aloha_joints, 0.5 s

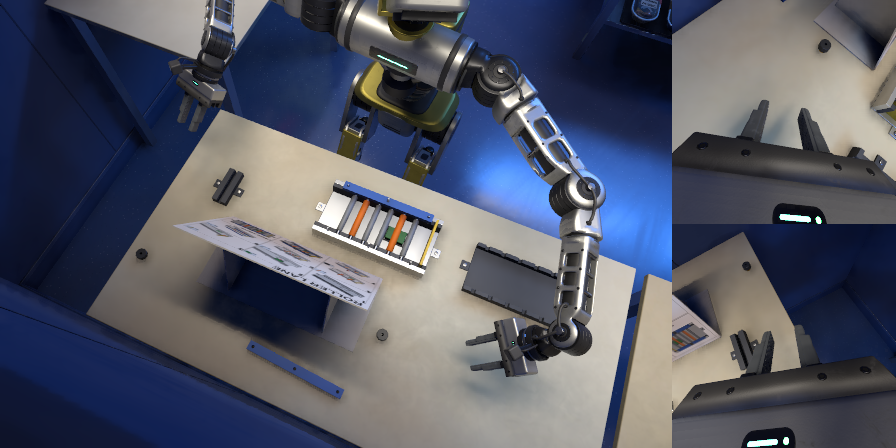R joints 108 103 -109 135 -127 61 51, 403 -403 1002, 70 -13 -70, -18 -98 0, 30. L joints 73 62 -75 48 -55 72 -78, 553 454 931, 37 -54 -75, -82 -57 0, 42. Torso joints 406. Base. Camera 830 252 1979, -35 -19 -92, -49 87 1
[1.274, 1.077, -1.317, 0.838, -0.968, 1.264, -1.362, 0.38, 1.888, 1.801, -1.896, 2.365, -2.222, 1.059, 0.898, 0.27, 0.406, 0.000, 0.000, 0.000]

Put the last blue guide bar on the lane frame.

[1.274, 1.079, -1.317, 0.842, -0.967, 1.263, -1.361, 0.38, 1.888, 1.803, -1.895, 2.366, -2.222, 1.059, 0.897, 0.27, 0.406, 0.010, 0.000, -0.052]
